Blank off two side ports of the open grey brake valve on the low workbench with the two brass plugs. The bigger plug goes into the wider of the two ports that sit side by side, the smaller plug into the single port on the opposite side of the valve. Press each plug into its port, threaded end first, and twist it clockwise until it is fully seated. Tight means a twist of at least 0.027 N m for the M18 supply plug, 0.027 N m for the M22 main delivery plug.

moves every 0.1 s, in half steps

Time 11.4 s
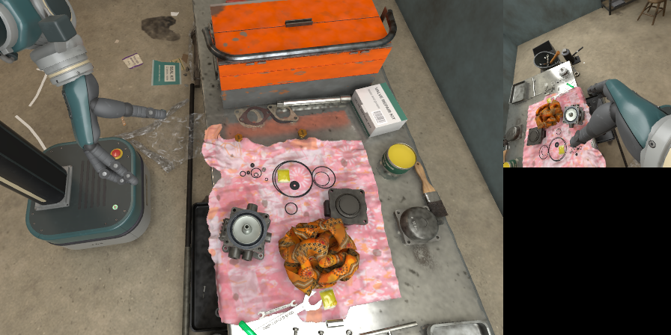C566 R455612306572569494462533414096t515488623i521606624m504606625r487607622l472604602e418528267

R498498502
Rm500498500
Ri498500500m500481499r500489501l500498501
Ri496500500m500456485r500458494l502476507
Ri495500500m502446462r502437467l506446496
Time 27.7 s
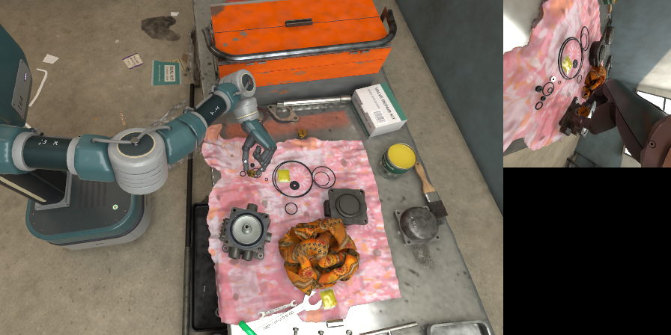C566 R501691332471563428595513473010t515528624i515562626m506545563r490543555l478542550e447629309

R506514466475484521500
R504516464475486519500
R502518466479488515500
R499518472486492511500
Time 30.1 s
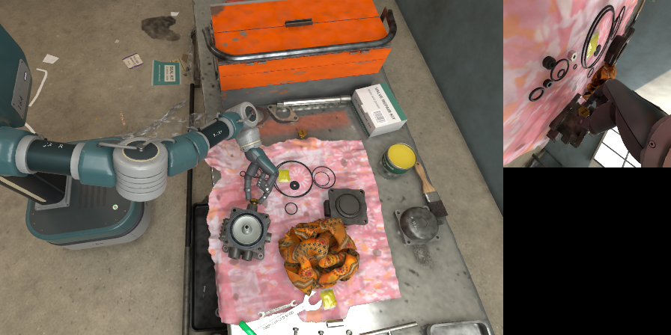C566 R503701315472539412595526481010t515528624i515562626m506545563r490543555l478542550e446635307

R496498496498500498500
R496498496498500494500
R496498496497500486500
R496498496495500476500
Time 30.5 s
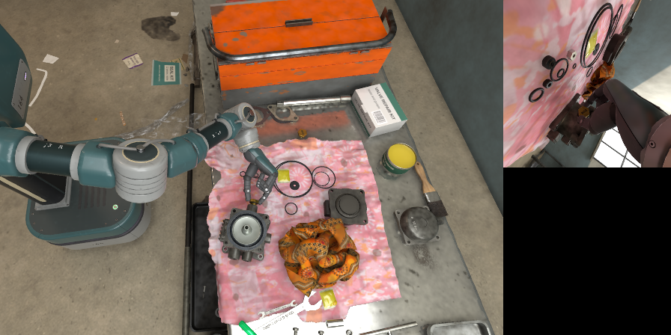C566 R503701314474539412596521481010t515528624i515562626m506545563r490543555l478542550e446635306

R496498498495500470500
R496498502495500470500
R496500502495502478500
hold
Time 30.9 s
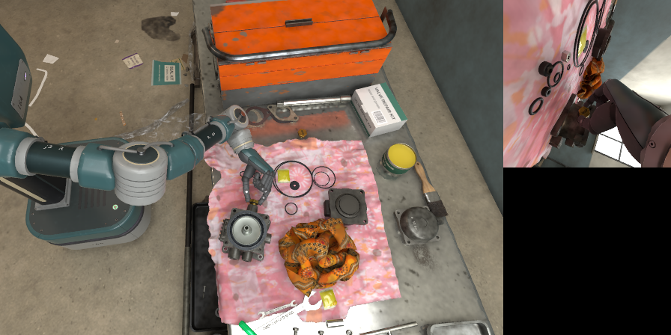C566 R502701314481540410598502481010t515528624i515562626m506545563r490543555l478542550e445636306

hold
R498498500
hold
R498498502
R500498504
hold
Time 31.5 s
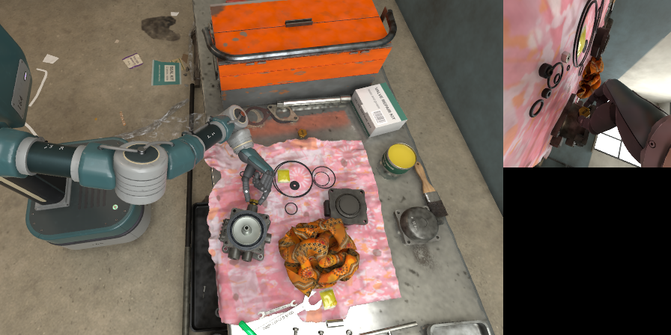C566 R502701314481540410598500480010t515528624i515562626m506545563r490543555l478542550e445636306

R498500504
hold
hold
hold
R500498504
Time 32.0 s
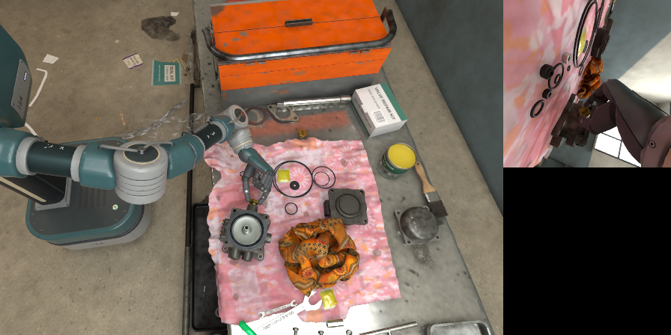C566 R502701314481540410598500480010t515528624i515562626m506545563r490543555l478542550e445636306

R500498506
hold
R498498506
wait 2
R498498500
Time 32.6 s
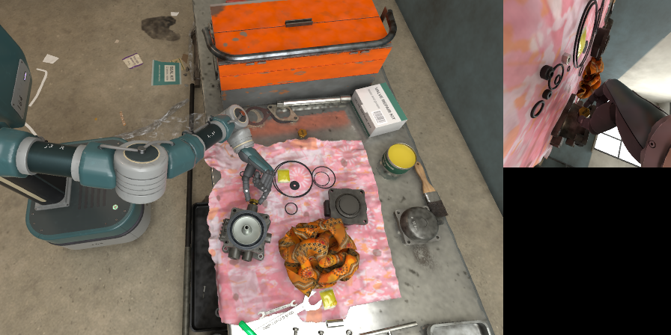C566 R502701315481540410598500480010t515529624i515562626m506545563r490543555l478542550e445637307

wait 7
Rt502510498i502490497
Rt500503499i500497499
Rt500499500i500501500
Rt500499500i500501500
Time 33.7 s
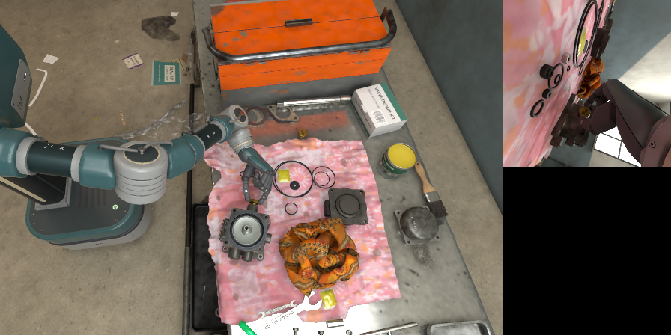C566 R502701315482540410598500480012t514527624i515564626m506545563r490543555l478542550e445636306

Rt500498500i500501500
Rt500498500i500502500
Rt501495500i500506499m500500502r500499502l500499501
Rt501497500r500498504l500499503
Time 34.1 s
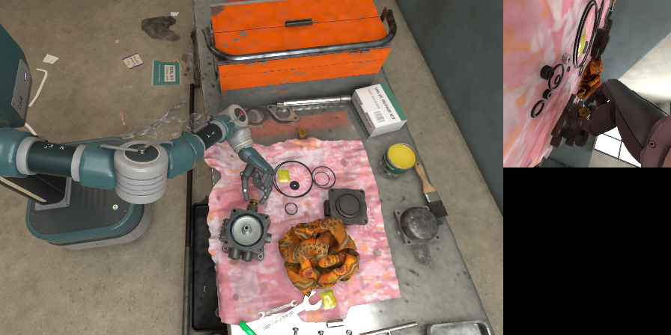C566 R502701315482540410598500480018t515524624i515568625m506545564r490543557l478541551e445636307

Rt501499500i500503500m500499507r500496505l501498506
Rt500501500m500498508r500498506l500499504
R498498498m500499507r500500504l500500502
R498498496m500500502r500501503l500500502
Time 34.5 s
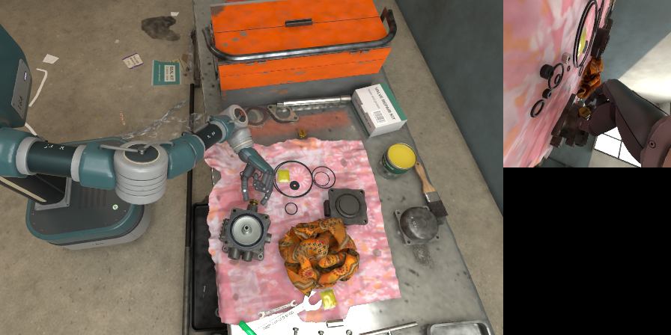C566 R502701314482540410598500480018t515524624i515570626m507543573r490540563l478540556e445636306

R496496496502500498500m500501502r500500502
Rr500500502
Rr500500502l500500502
hold
Rl501500501
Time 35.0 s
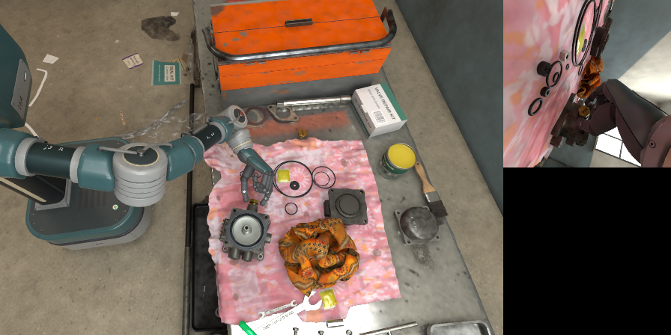C566 R502701314482541410598500480018t515524624i515570626m507544574r490540566l478540559e445636305

Rt500502501i500496500l501499501
Rt500504501i500494500
Rt500505500i500494500
Rt500506500i500494500
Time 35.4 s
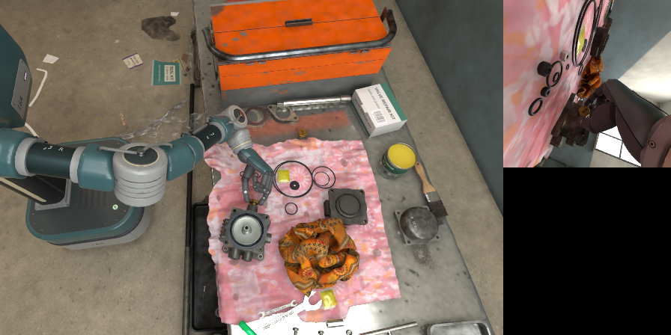C566 R502701314482541410598500480012t515528625i515565626m507544574r490540566l479539560e445636305

Rt500506500
Rt500503499i500495499
Rt500507497i501491497m500500498r500500497l500500498
Rm500500497l501500497
Rt501510498i502490498m500500497r500500497
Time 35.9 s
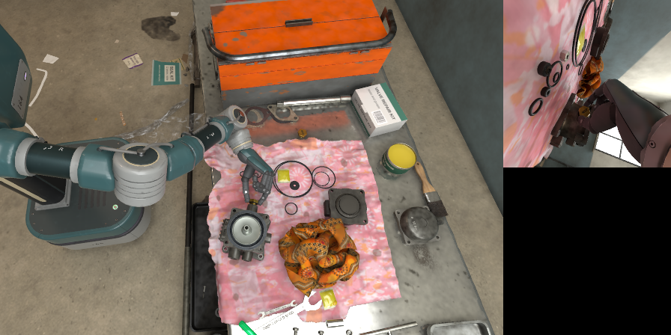C566 R502701314482541410598500480010t515528624i515563626m507544572r490540564l479539558e445636305

Rm500500497r500500497l501500497
hold
Rt501509498i501490497m500500497r500500497l500500498
hold
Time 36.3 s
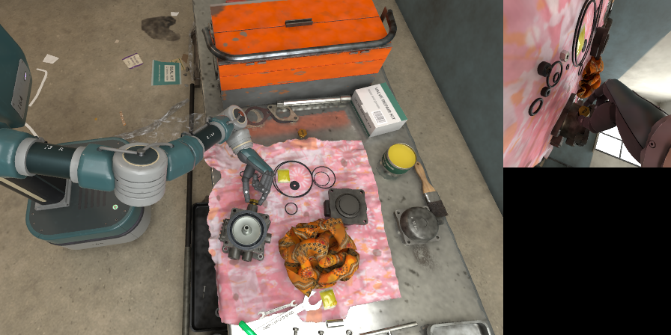C566 R502701314482541410598500480010t515529625i516563626m507544569r490540561l479539555e445636305

Rm500500497r500501498l500501498
hold
Rm500500497r499501498
hold
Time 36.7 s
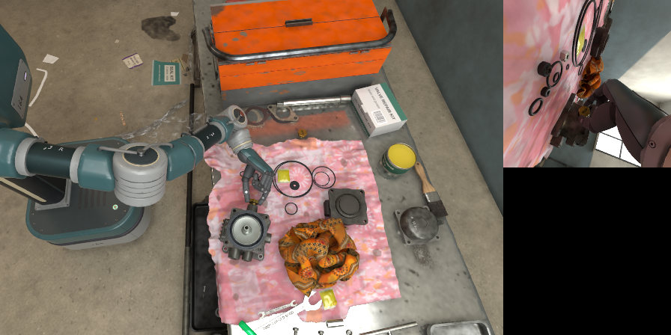C566 R502701314482541410598500480010t515529625i515563626m507544566r490541559l479540553e445636305

Rm500501499r499501499l500501499
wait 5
Rt501506499i501494499m500500501r500500501l500500501
Rt500498500i500502500m500500502r500500502
Rt499495500i500505500m500500503l500499502
Rt495496500i504503500r500499502l501499502
Rt490500500i510500500m500500502r500499502
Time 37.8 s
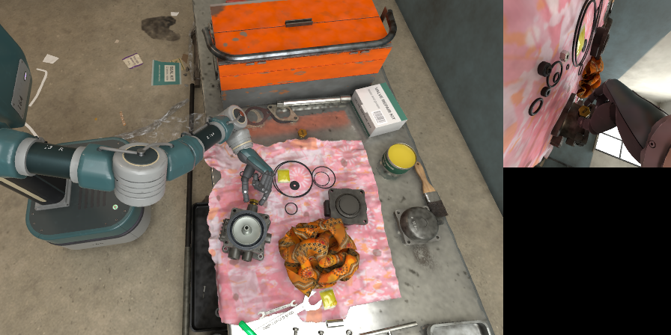C566 R502701314482541410598500480016t513525625i517567626m507545567r490541560l478540554e445636305

Rt486505500i513495500m500500502r500500502l501500502
Rt488508500i511493500r500500502
Rt495508500i504493500m500500502
Rt503509500i498492499l500500501
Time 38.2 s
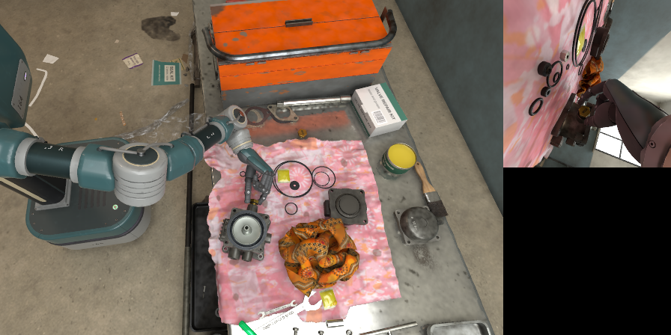C566 R502701314482541410598500480006t498531625i531561627m507545570r490541562l479540556e445636305

Rt508510499i495491498r500500501
Rt509506500
Ri496494498
Rt508505499i495494497m500500501
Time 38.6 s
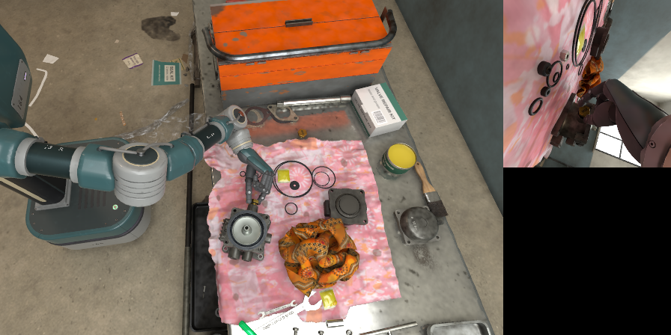C566 R502701314482541410598500480003t502534625i528558626m507545570r490541563l478540557e445636305

Rt509505499i495495498
Rt510505498i494495497r500500501
Rt510506498i493494498
Rt510507498i493493498
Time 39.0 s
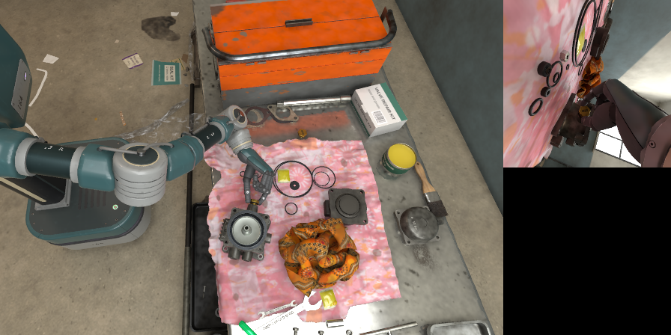C566 R502701314482541410598500480008t508530625i522562626m507545571r490541564l478540557e445636305

Rt509508498i494492498l501500501
Rt508508498
Rt504500500i499500500
Rt502497500i500502500
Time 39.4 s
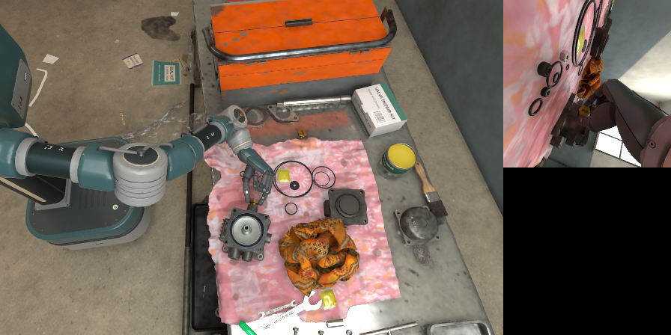C566 R502701314482541410598500480011t516529625i515564627m507545571r490541564l479540558e445636305

Rt501495499i500504499
Rt498496499i501503499
Rt491499500i507501500
Rt486504500i513496500
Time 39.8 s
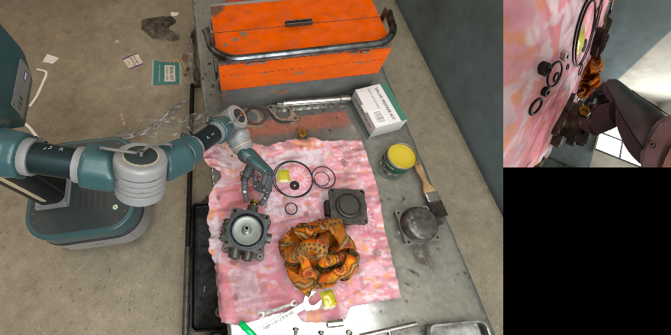C566 R502701314482541410598500480017t513525625i518568626m507545571r490541564l479540558e445636305

Rt485507500i514493500
Rt491508500i508492500
Rt499508500i500492499
R498498500t506509499i495491498
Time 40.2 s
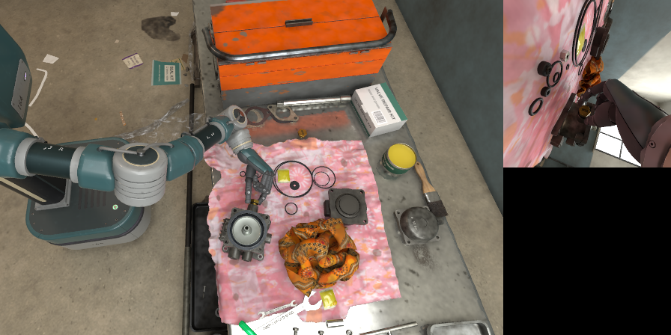C566 R502701314482541410598500480004t499533625i530559626m507545571r490541564l479540558e445636305

Rt508509499i494491498
Rt508505500i495494499
Rt508504500i496494498
Rt509504499i496494497
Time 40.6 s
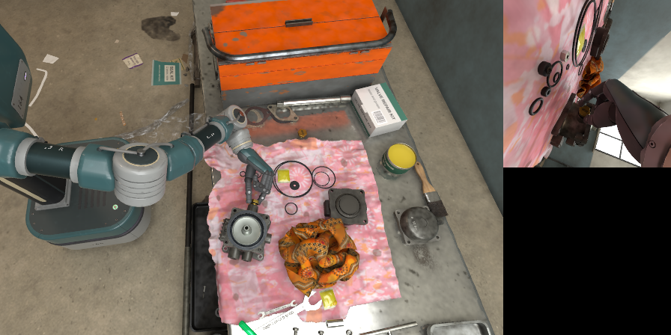C566 R502701314482541410598500480004t503533625i527559627m507545571r490541564l479540558e445636305

Rt509505499i494494497
Rt510505498i493494497
R498500500t510506498i493494497
Rt509507498i494493498
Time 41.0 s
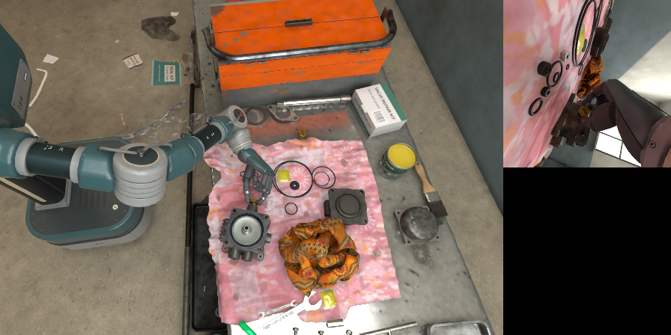C566 R502701314482541410598500480009t510529625i520562626m507545571r490541564l479540558e445636305

Rt508509498
Rt507509498
Rt503499500i499501500
Rt502496500i499504500
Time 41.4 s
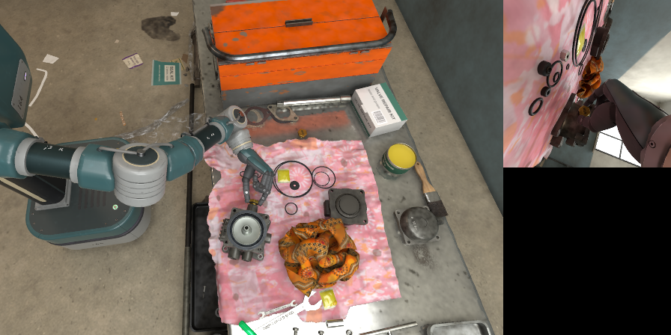C566 R502701314482541410598500480011t516529625i515564627m507545571r490541564l479540558e445636305

Rt500496500
Rt494497499i504502499
Rt487501500i511498500
Rt484506500i514495500
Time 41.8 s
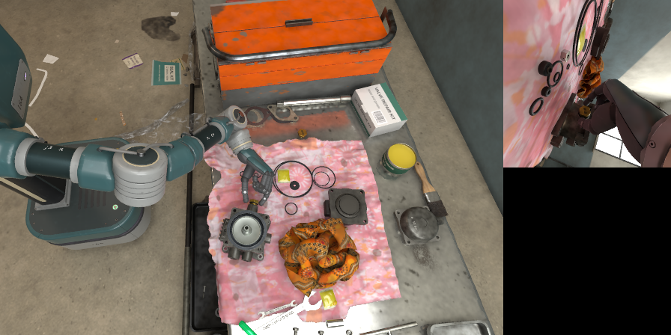C566 R502701314482541410598500480016t512525625i518567626m507545571r490541564l479540558e445636305

Rt489508500i511493500
Rt497509499i504492499
Rt504509499i498491498
Rt507509499i494491498
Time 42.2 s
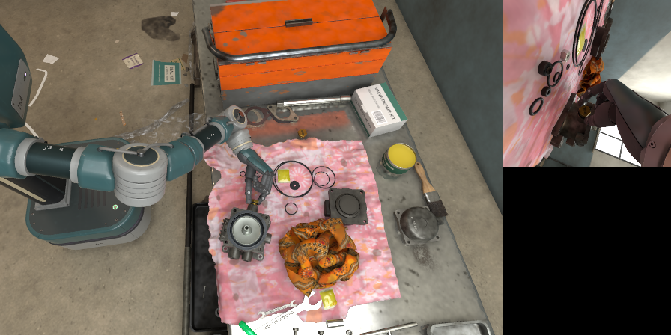C566 R502701314482541410598500480002t500534625i530557626m507545571r490541564l479540558e445636305

Rt508505500i495494499
Rt508505500
Rt509505500i496495498
Rt509505499i495495497
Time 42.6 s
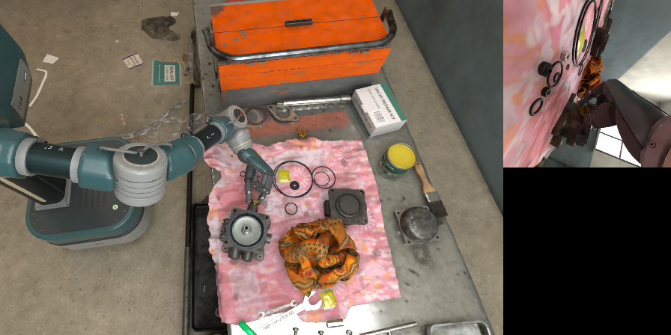C566 R502701314482541410598500480003t503533625i527558627m507545571r490541564l479540558e445636305

Rt510505498i494495497
Rt510506498i493494498
Rt510507498i493493498
Rt509508498
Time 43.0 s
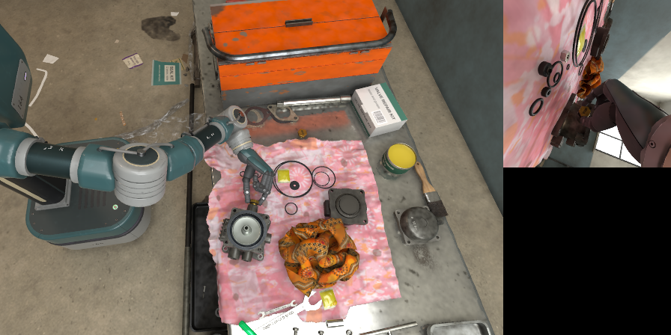C566 R502701314482541410598500480009t511530625i519563627m507545571r490541564l479540558e445636305

Rt508509498i498491498
Rt503500500i498500500
Rt502497500i499503500
Rt501495499i499504499
